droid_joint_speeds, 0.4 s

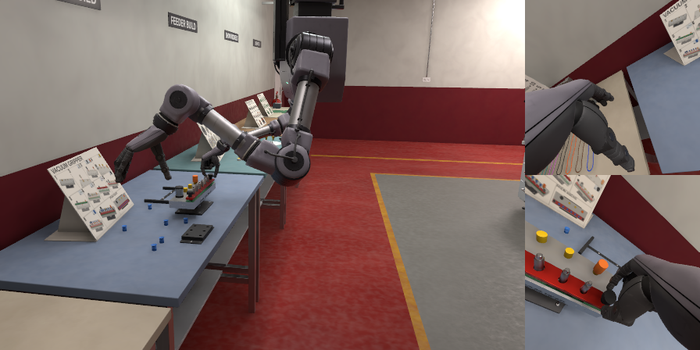R joints -26 40 102 12 -43 43, 356 -504 119, -1 -1 -100, 93 -36 -1, 16, tips 15 25 124, 22 68 126, 5 44 74, -11 40 66, -27 38 59. L joints 10 30 120 26 -90 14, 498 375 335, 0 0 -100, -100 0 0, 96, tips 15 12 123, 26 -105 124, 5 -106 125, -16 -106 122, -40 -102 103. Torso joints 689. Base. Camera 293 1498 615, -9 -97 -24, -100 9 1

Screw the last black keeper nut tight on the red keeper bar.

[0.07, 0.50, -0.16, 2.09, 0.25, -2.55, 0.84, 0.000, 0.000, 0.000, 0.000, 0.000, 0.000, 0.000, 0.000, 0.000, 0.000, 0.000, 0.000, 0.000, 0.000, 0.000, 0.00, 0.00, 0.00, 0.00, 0.00, 0.00, 0.00, 0.000, 0.000, 0.000, 0.000, 0.000, 0.000, 0.000, 0.000, 0.000, 0.000, 0.000, 0.000, 0.000, 0.000, 0.000, 0.000, 0.000, 0.000, 0.000]
